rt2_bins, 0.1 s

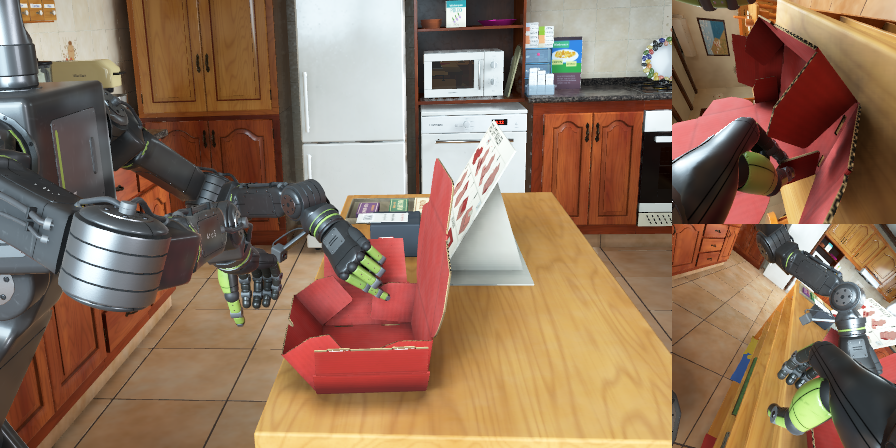R 324 18 79, 1 18 -98, 16 97 18, 34, tips 15 22 124, 21 72 126, 4 72 125, -12 72 122, -28 74 109. L 542 125 62, 74 3 -67, -4 100 0, 0, tips 14 -40 124, 17 -52 126, 6 -45 63, -10 -43 56, -22 -42 51. Base. Camera 545 -1081 518, -6 96 -27, 100 5 -4

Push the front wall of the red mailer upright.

0 131 128 119 128 128 128 165 128 128 128 128 128 128 128 128 128 128 128 128 128 128 128 128 128 128 128 128 128 255 128 128 128 128 128 128 128 128 128 128 128 128 128 128 128 128 128 128
